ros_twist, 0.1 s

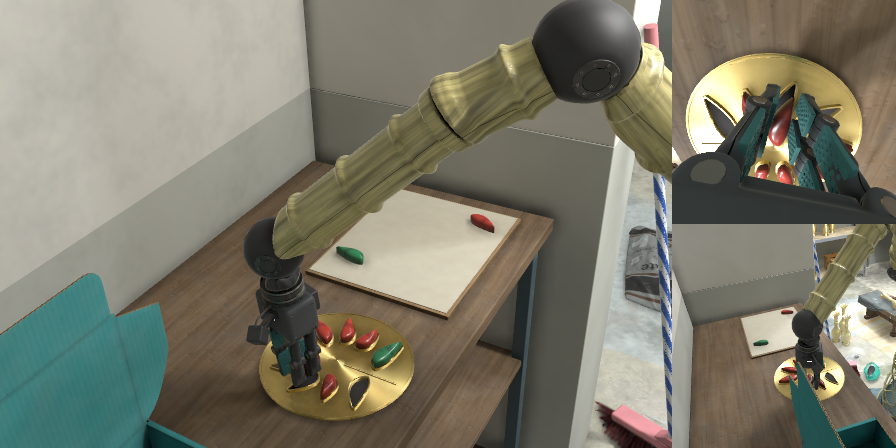R 791 -181 55, -6 -6 -100, 68 -73 0, 21. Camera 640 731 896, 7 -84 -54, -100 -5 -6

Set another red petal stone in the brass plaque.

twist: {linear: {x: 0.005, y: 0.004, z: -0.010}, angular: {x: 0.00, y: 0.00, z: 0.00}}
gripper: {position: 0.011}
